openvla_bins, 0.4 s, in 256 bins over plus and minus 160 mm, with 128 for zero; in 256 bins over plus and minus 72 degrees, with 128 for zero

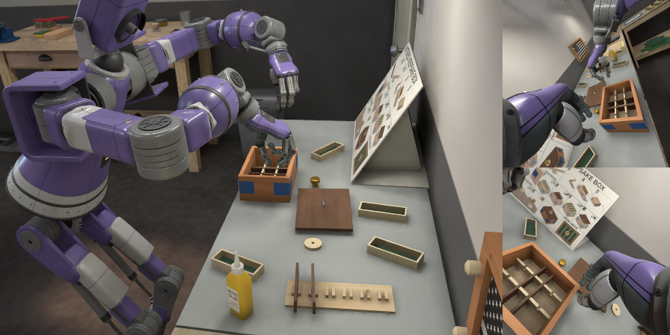R 57 -17 1165, 5 88 47, 100 -5 -3, 15, tips 15 32 124, 24 62 125, 6 62 125, -10 40 66. L 91 -184 1350, 11 95 31, -28 -26 92, 22, tips 15 -29 124, 24 -65 125, 6 -66 125, -10 -40 66. Base. Camera 1507, -6 -89 -46

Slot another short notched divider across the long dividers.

140 158 60 128 131 127 36 128 125 130 128 129 128 128 129 129 128 128 129 128 128 128 128 128 128 58 128 128 128 128 128 128 128 128 128 128 128 128 128 128 128
